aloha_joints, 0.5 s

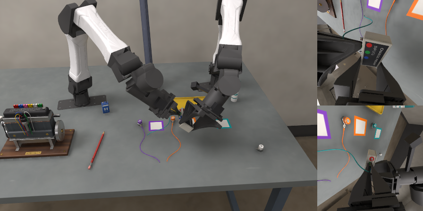R joints 33 12 107 20 57 33, 352 27 114, 16 75 -64, -28 66 70, 5. L joints 22 15 105 28 59 27, 399 49 95, 23 -65 -72, 16 76 -64, 43. Camera 1022 -174 656, -79 16 -59, 21 98 -1
[0.384, 0.258, 1.827, 0.494, 1.021, 0.472, 0.58, 0.582, 0.215, 1.874, 0.346, 1.000, 0.581, 0.07]

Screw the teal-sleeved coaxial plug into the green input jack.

[0.384, 0.258, 1.826, 0.493, 1.019, 0.474, 0.45, 0.536, 0.178, 2.054, 0.224, 0.972, 1.609, 0.27]
